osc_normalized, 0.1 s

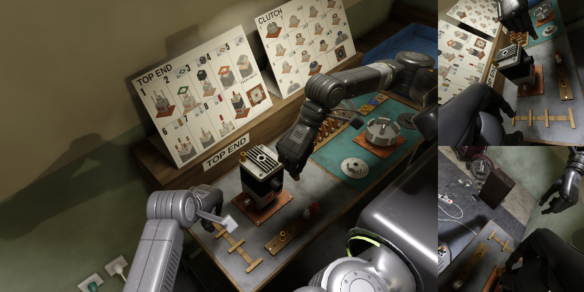R 312 -18 1084, 0 -1 -100, -9 100 -1, 1, tips 15 36 124, 16 58 126, 7 45 62, -10 43 56, -22 42 51. L 338 237 1092, 0 0 -100, -50 87 0, 13, tips 15 -27 124, 15 -67 126, 7 -43 74, -10 -40 66, -21 -39 60. Base. Camera -42 435 1787, 58 -37 -72, -62 -78 -10

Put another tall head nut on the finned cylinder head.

[0.110, -0.011, 0.099, 0.003, -0.002, 0.304, 1.00, 0.000, 0.000, 0.000, 0.000, 0.000, 0.000, 0.000, 0.000, 0.000, 0.000, 0.000, 0.000, 0.000, 0.000, 0.000, 0.003, -0.001, -0.001, 0.000, 0.000, 0.000, 0.74, 0.000, 0.000, 0.000, 0.000, 0.000, 0.000, 0.000, 0.000, 0.000, 0.000, 0.000, 0.000, 0.000, 0.000, 0.000, 0.000, 0.000, 0.000]
